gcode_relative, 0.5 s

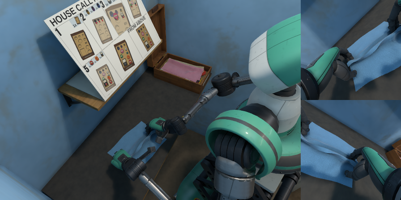R 406 192 18, 10 8 -99, 100 0 10, 40, tips 15 20 124, 24 75 125, 7 75 125, -10 41 66, -22 39 60. L 399 386 18, 10 -7 -99, -100 1 -10, 38, tips 15 -21 124, 24 -75 126, 6 -74 125, -10 -40 66, -21 -39 59. Base. Camera 28 568 912, 47 -45 -76, -72 -70 -3

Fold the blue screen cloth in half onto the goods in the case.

T1 G91 G1 X-6.8 Y-0.1 Z0.4 A0.0 B0.0 C0.0 S74.2
T1 M100 (thumb) 0.4 -15.5 -1.3
T1 M100 (index) 0.0 6.7 0.0
T1 M100 (middle) -0.4 6.5 0.1
T2 G91 G1 X-2.6 Y0.4 Z0.3 A0.0 B0.0 C0.0 S53.8
T2 M100 (thumb) 0.2 5.4 -0.3
T2 M100 (index) 0.0 -1.5 0.0
T2 M100 (middle) 0.0 -1.5 0.0
